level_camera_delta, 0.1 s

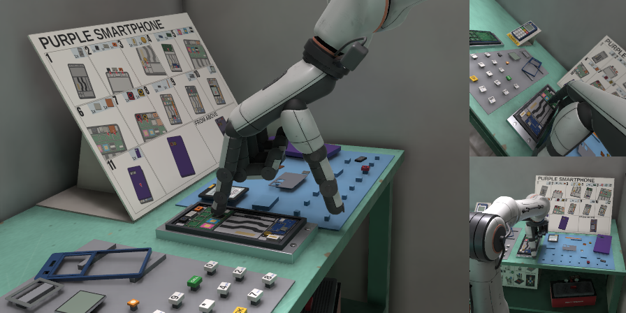R 39 293 713, 5 100 -1, -97 5 23, 98, tips 22 -15 175, 22 146 177, 9 62 106, -14 58 94, -30 56 85. Base. Camera 1098, -2 30 95, 100 5 0

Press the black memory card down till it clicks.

R500502500500500500501t500500500i500503499m500501500r500500500l500500499 B500500500
